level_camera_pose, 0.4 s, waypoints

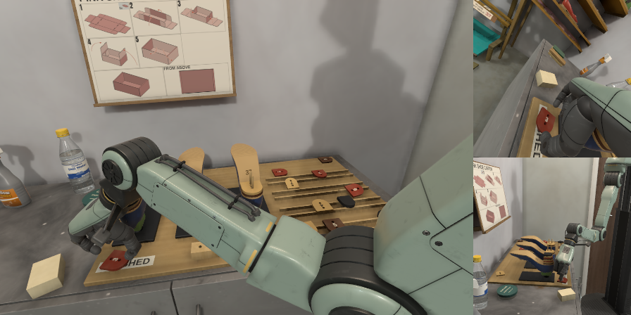R -287 383 352, 3 99 14, -98 0 19, 40, tips 20 16 140, 19 97 142, 8 53 89, -14 48 80. Base. Camera 423, -2 43 90, 100 5 0
R428596338503599514402500519040t500500500i500500500m500500500r500500500 B500500500

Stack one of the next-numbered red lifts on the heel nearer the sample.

R429602338503599513402500520033t502505492i502495492
